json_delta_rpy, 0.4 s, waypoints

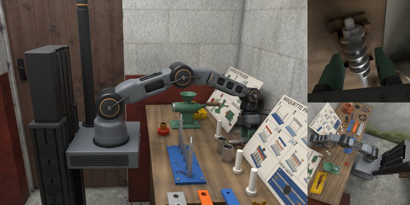R 677 43 848, 3 -22 -98, 13 -97 22, 52. Base. Camera 213 -995 1366, 3 95 -32, 100 -3 1

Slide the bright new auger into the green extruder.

{"arm": {"position": {"x": 1.4, "y": -3.8, "z": -19.2}, "rotation": {"roll": 0.0, "pitch": -0.3, "yaw": 0.0}}}
